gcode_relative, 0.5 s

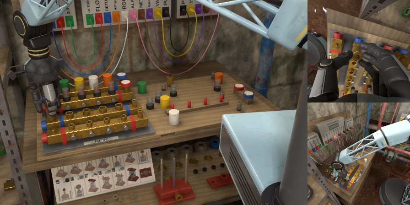R 633 660 115, 5 2 -100, 91 41 5, 26, tips 0 -29 176, 30 10 178, 0 21 176, -30 10 178. Camera -328 396 630, 88 -7 -48, -9 -100 -2

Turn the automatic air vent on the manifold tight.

G91 G1 X-0.4 Y-0.7 Z-0.9 A0.4 B0.0 C-48.7 S10.4
M100 (thumb) 0.0 9.5 -1.9
